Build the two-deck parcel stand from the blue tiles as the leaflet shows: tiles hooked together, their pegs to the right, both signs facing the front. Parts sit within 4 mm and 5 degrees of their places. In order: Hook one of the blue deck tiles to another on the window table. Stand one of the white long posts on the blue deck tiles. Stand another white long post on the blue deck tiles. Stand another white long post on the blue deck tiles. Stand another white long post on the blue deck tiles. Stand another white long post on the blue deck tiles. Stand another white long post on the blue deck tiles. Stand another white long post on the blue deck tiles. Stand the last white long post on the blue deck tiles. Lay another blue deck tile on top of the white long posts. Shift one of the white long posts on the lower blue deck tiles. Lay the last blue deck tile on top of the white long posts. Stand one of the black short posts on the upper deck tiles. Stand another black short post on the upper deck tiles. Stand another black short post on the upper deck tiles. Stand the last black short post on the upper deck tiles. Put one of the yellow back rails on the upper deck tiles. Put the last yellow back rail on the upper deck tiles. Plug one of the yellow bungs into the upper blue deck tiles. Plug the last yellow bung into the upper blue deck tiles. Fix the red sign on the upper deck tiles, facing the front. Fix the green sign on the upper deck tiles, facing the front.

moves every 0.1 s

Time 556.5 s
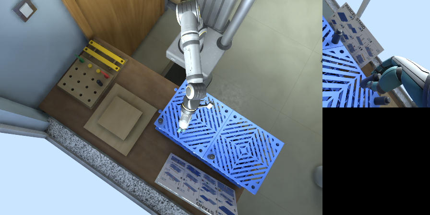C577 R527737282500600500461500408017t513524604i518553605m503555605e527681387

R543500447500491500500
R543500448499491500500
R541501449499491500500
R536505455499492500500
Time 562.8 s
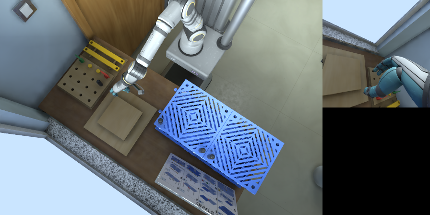C577 R449750327501600500403501476044t513511604i517568605m503568605e520680396

R451536535500515501500
R451537535500515501500
R452537535500515500500
R452537535500515500500
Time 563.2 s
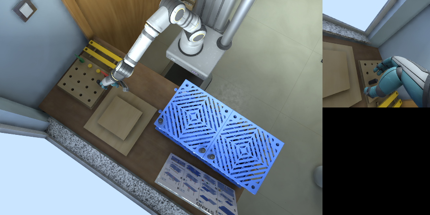C577 R432763339501600500400501494044t513511604i517568605m503568605e511685395

R452537535500515500500
R452537535500515501500
R452537535500515501500e467530497
R453538534500515501500
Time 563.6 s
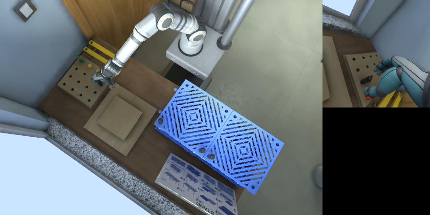C577 R416776351501600500401501512044t513511604i517568605m503568605e500694393

R458542530500513501500
R466547524500511501500
R479545514
R490538507
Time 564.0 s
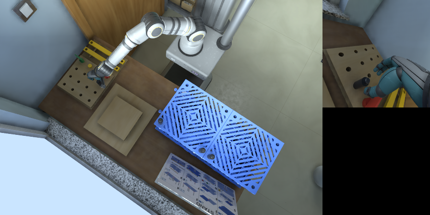C577 R404792359501600500403500524044t513511604i517568605m503568605e490706391

R497523501
hold
hold
R500500500
hold
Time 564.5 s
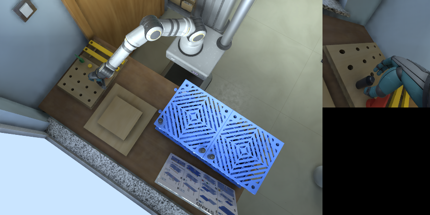C577 R404796359500600500403500524044t513511604i517568605m503568605e489709389

hold
hold
hold
R501500499
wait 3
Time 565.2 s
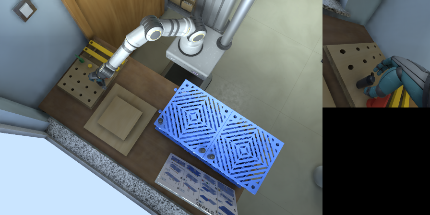C577 R404796359500600500403500524044t513511604i517568605m503568605e489709389

R500505500t500503500i500497500m500498500
R500511500t500509500i500492500m500492500
R499515500t500512500i500488500m500488500
R499515499t500512500i500488500m500488500
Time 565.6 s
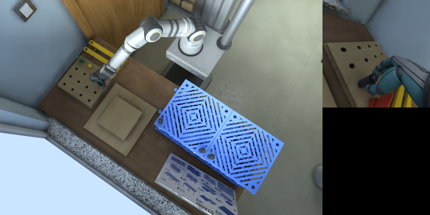C577 R404800359500600500403500524027t513519605i517559605m503559605e488711389

R500510499t500503500i500497500m500499500
Rt501515496i500490497m501496498
Rt503527489i499482493m501492497
Rt504535483i499476490m501487496
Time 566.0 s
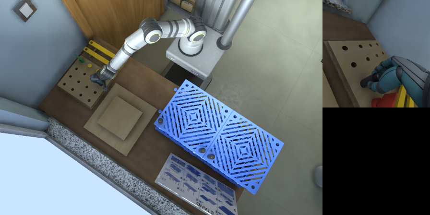C577 R404801359500600500403500524017t513526604i517555605m504556604e488712388

Rt504532484
Rt504532484i499476490m500487495
Rt504531485i497478491
R500498500t505528487i497480492m500488495
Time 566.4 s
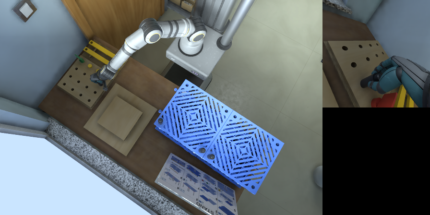C577 R404801359500600500403500524016t512526604i516555605m503555605e488712388

R500488500t504525489i499482493m501490496
R500474500t503522491i501484494m501492497
R501457499t502520492i499486495m501493497
R504445497t502518494i500487496m500494498e512473513
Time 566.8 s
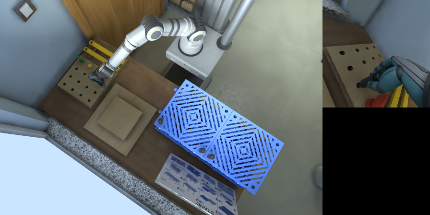C577 R404792358500600500403500524017t513525604i518554605m503555605e490708389

R511439492500498500500t502517494i499488496
R518439487500496500500i499488496
R528445480500493499500
R535452474500491499500
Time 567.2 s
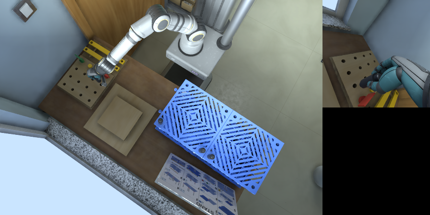C577 R411772354500600500402500519017t513525604i518555605m503555605e496697393

R541458470500490499500t501519493i499486495m501493497
R544462468500489500500t502520493
R546464467500489500500
R546464466500488500500t502521492i500485495
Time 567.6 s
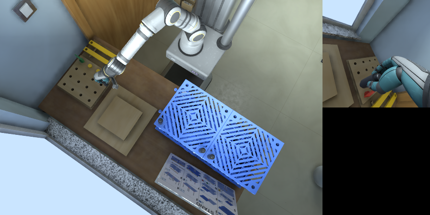C577 R427758343499600499400499506017t513525604i517555605m503555605e507688394

R546465466501488499500
R546465466501489499500
R546465466500489499500
R546465467500489499500
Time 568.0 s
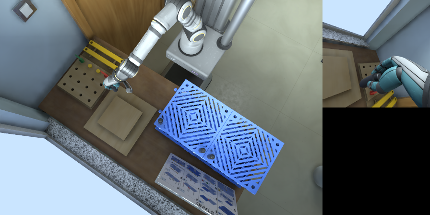C577 R443746331499600500400499492017t513525604i518554605m503555605e517682395

R546465467500488499500e519492504
R546466467500488500500
R546469466500488500500
R548472465500489500500
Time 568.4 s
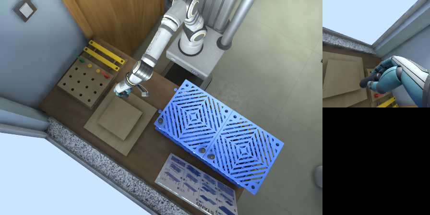C577 R459735320499600500402499478017t513525604i518554605m503555605e524679396

R548477464500489499500
R547482465500489499500
R540488470500490499500
R531492477500492500500
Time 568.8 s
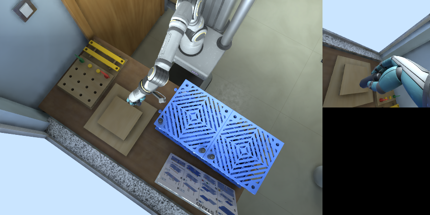C577 R475729309500600500406500466017t513525604i518554605m503555605e527679394

R518496487
hold
hold
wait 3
Rt501520493i499486495m500492497
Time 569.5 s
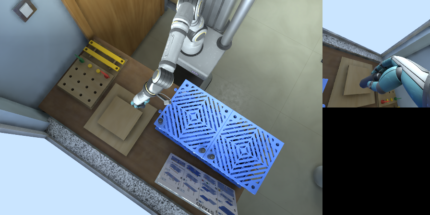C577 R478728307500600500407500464017t513525604i518554605m503555605e528679393

R498500500
hold
hold
hold
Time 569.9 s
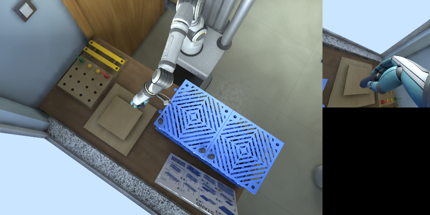C577 R478728306500600500407500464017t513525604i519554605m503555605e527679393

B500501500
B500506500
B500517500
B499530500
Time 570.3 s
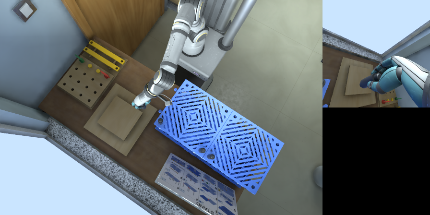C577 R481728305500600500407500464017t513525604i519554605m503555605e530679391

B499542500
B499552500
B499560500
B498566500
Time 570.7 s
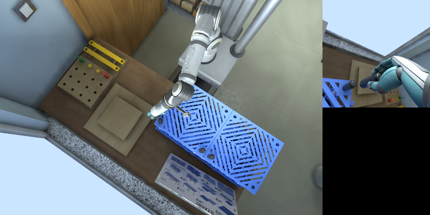C577 R499728292500600500407500464017t513525604i519554605m503555605e546679381

B498569500
B498569501
B499567501
B499563500
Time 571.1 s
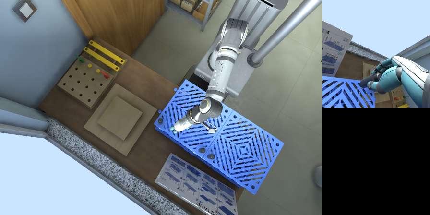C577 R523728277500600500407500463017t513525604i519554605m503555605e569679366

B499557500
Rt502519493i498487495 B498548500
B499536500
B499524500
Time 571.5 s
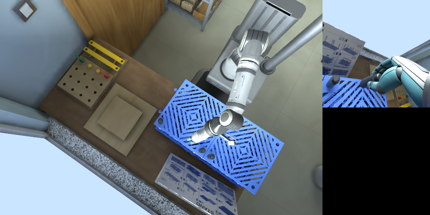C577 R539728267499600500407499463017t513524604i517554605m503555604e586679355

hold
Rt502521493
hold
hold
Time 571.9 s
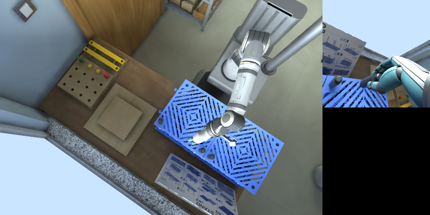C577 R539728267500600500407500463017t513524604i517554605m503554604e589679353

hold
hold
hold
R509500493500496500500
R520499484500491500500
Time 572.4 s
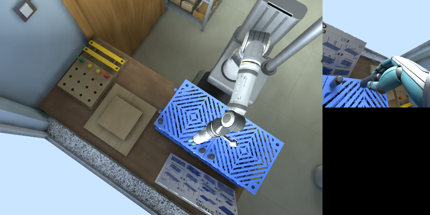C577 R540728267500600500407500463017t513524604i517554605m503554604e589679353

R535499472500484500500t502520493i500487496m501493497
R543499466500480500500
R549499462500477500500
R550499461500477499500
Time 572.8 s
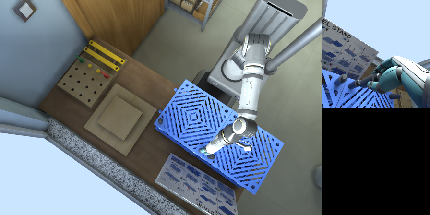C577 R554728256499600500417500444017t513524604i517554605m503554604e589680350

R550499461500476499500t501519493
R549500461500476499500
R549499461499476500500
R549499461499477500500
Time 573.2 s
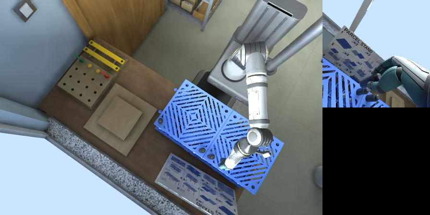C577 R571728243500600501437500423017t513524604i517554605m503554604e587683343

R549499462499477500500e495518470
R549499462500476499500e497521467
R549499461500476499500e501525464
R549500461499476499500e508527461
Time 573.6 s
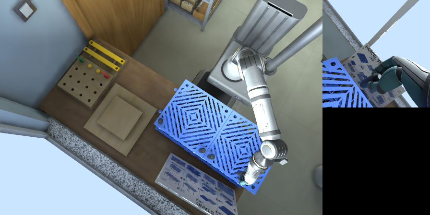C577 R587728231500600501457500410017t513524604i517554605m503554604e587690332

R550506461499477500500e514532460
R547513463499478500500
R539527470499482500500
R528539477499487500500
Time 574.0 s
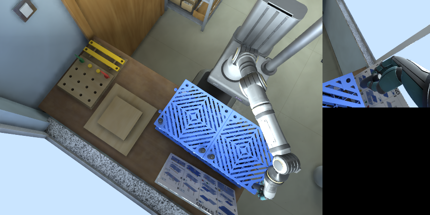C577 R606732217500600501486501401017t513524604i517554605m503554604e592702318

R515541487499493500500
R507536494
R501522499500499499500
R499510501
